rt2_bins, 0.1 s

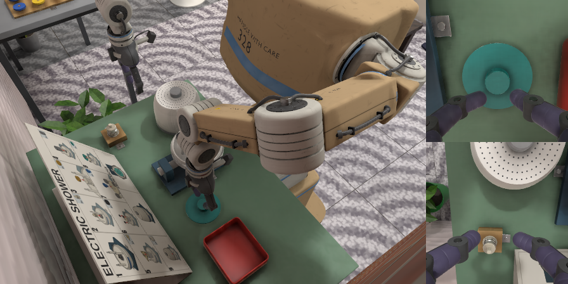R 369 -208 186, 0 0 -100, 1 100 0, 33, tips 0 -25 146, 0 24 147. L 370 132 54, 0 0 -100, 0 100 0, 23, tips 0 21 144, 0 -18 144. Base. Camera 565 477 831, -33 -49 -80, -83 56 0

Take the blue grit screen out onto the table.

0 128 128 128 128 128 128 188 128 128 128 128 128 128 128 128 146 128 128 128 181 128 128 128 128 128 128 128 128 128
